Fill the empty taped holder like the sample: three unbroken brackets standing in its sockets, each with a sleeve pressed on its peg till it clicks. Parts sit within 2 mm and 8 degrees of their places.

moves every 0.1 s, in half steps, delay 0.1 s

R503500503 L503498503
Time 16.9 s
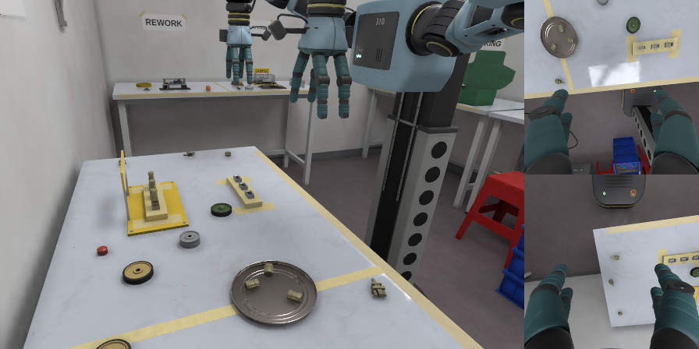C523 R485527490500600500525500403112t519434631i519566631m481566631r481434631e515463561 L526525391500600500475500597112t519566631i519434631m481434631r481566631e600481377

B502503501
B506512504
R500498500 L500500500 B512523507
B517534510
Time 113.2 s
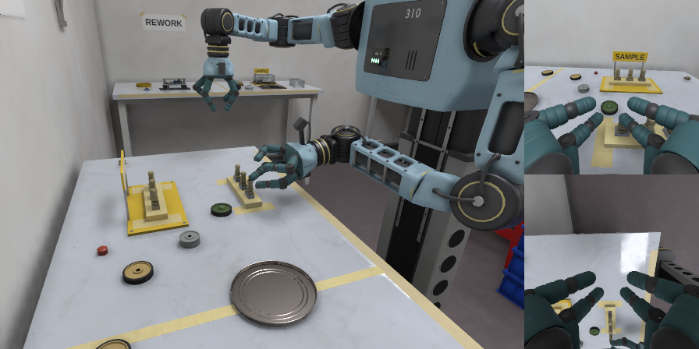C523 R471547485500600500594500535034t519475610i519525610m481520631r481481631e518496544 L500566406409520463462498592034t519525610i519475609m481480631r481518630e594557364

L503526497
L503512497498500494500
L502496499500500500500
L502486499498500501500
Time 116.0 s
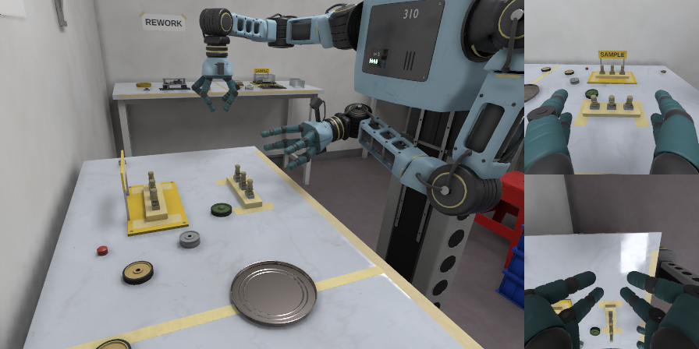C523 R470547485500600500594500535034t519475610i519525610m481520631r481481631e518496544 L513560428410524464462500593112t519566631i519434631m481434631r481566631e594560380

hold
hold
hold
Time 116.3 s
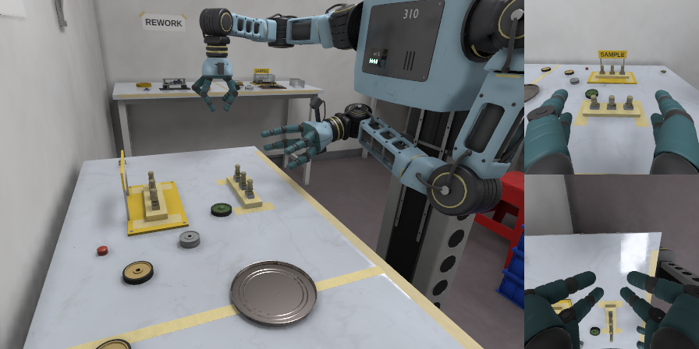C523 R470547485500600500594500535034t519475610i519525610m481520631r481481631e518496544 L513560428410524464462500593112t519566631i519434631m481434631r481566631e594560380

hold
hold
L503498500
done
